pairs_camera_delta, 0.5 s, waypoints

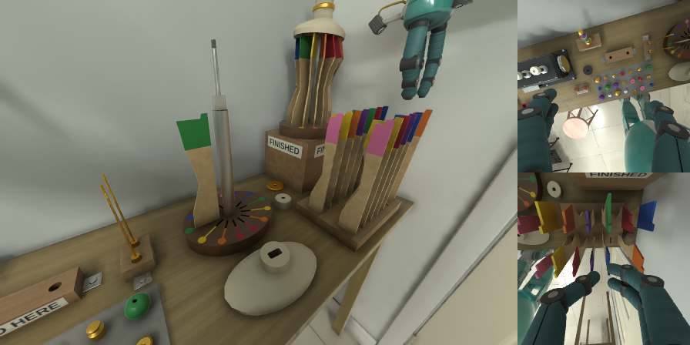R 274 -149 306, 13 92 38, 78 -33 53, 9, tips 0 -14 145, 12 12 146, -12 13 146. L -380 -75 -11, 0 89 46, 95 -15 29, 126, tips 0 75 145, 12 -74 147, -12 -74 147. Base. Head -19 27. Camera 1055, 0 -89 -45

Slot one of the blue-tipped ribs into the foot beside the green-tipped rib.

R: position x=+11 y=+7 z=+10 rotation rx=+0.5 ry=+1.9 rz=+0.9 thumb thumb_x=+0 thumb_y=+0 thumb_z=+0 index index_x=+0 index_y=+0 index_z=+0 middle middle_x=+0 middle_y=+0 middle_z=+0 | L: position x=+0 y=+0 z=+0 | base forward=+0 left=+0 turn_left=+0.0 | head pan=+0.1 tilt=-0.1
